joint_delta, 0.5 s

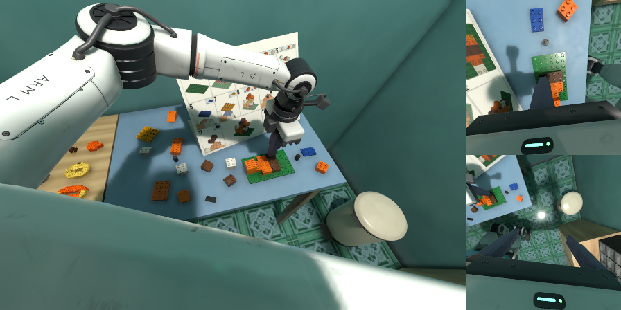R joints -9 126 28 99 -52 98 -156, 373 -384 358, 0 0 -100, 0 -100 0, 128. L joints 93 0 -108 73 -82 74 8, 470 -45 50, -1 0 -100, -89 -45 1, 0. Torso joints 316. Head 12 57. Camera 138 15 512, 53 11 -84, 21 -98 0

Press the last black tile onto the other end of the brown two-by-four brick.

R500500500501500499500500 L531551505602496503517513
